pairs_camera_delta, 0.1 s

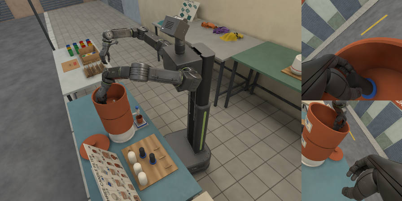R -344 -306 1414, 11 74 66, -49 62 -61, 22, tips 13 22 105, 20 57 105, 5 56 105, -8 34 56, -18 33 50. L -321 4 1203, 11 74 66, 77 -49 42, 29, tips 14 -19 104, 20 -60 105, 5 -61 105, -8 -36 47, -18 -36 43. Base. Camera 1858, -11 -74 -66

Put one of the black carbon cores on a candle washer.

R: position x=+0 y=+0 z=+0 rotation rx=+0.1 ry=+0.0 rz=+0.0 grip=+1 thumb thumb_x=+0 thumb_y=-1 thumb_z=-1 index index_x=+0 index_y=+0 index_z=+0 ring ring_x=+0 ring_y=+0 ring_z=+0 little little_x=+0 little_y=+0 little_z=-1 | L: position x=+1 y=+2 z=+2 rotation rx=+1.2 ry=+8.6 rz=+7.6 grip=-15 thumb thumb_x=+1 thumb_y=-19 thumb_z=-5 index index_x=-1 index_y=+8 index_z=-1 middle middle_x=+0 middle_y=+9 middle_z=-2 ring ring_x=+0 ring_y=+0 ring_z=+0 little little_x=+0 little_y=+0 little_z=+0 | base forward=+0 left=+0 turn_left=+0.0
